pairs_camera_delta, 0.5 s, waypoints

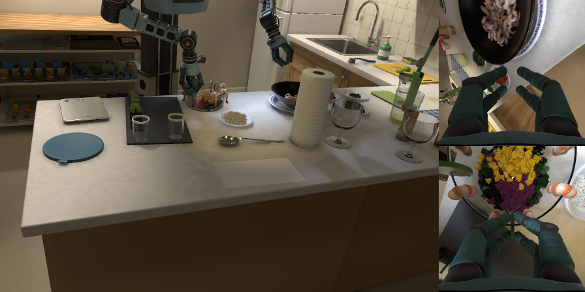R -117 -237 1618, 1 81 59, 77 37 -52, 2, tips 18 -8 131, 19 11 131, -19 10 130, -19 -9 131. L 329 -415 1879, 41 90 13, -71 23 66, 15, tips 19 16 131, 19 -15 131, -19 -16 131, -19 15 131. Base. Camera 1570, 9 -88 -47

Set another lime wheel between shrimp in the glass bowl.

R: position x=+0 y=+0 z=+0 rotation rx=+0.0 ry=+0.0 rz=-0.1 grip=+11 thumb thumb_x=+0 thumb_y=-6 thumb_z=+0 index index_x=+0 index_y=+6 index_z=+0 middle middle_x=+0 middle_y=+6 middle_z=+0 ring ring_x=+0 ring_y=-6 ring_z=+0 | L: position x=+0 y=+0 z=+0 thumb thumb_x=+0 thumb_y=+0 thumb_z=+0 index index_x=+0 index_y=+0 index_z=+0 middle middle_x=+0 middle_y=+0 middle_z=+0 ring ring_x=+0 ring_y=+0 ring_z=+0 | base forward=+0 left=+0 turn_left=+0.0
